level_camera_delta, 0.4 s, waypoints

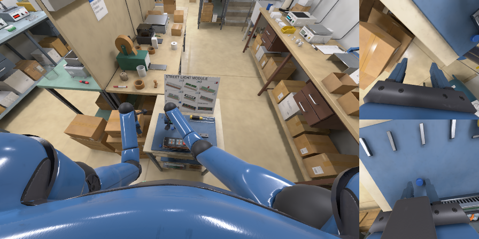R -55 794 440, 0 100 0, 100 0 -9, 33. L -291 748 399, 0 100 0, 46 0 -89, 60. Base. Camera 845, 0 84 54, 100 0 0

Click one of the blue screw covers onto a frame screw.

R500519497501501501500 L500500500 B500500500
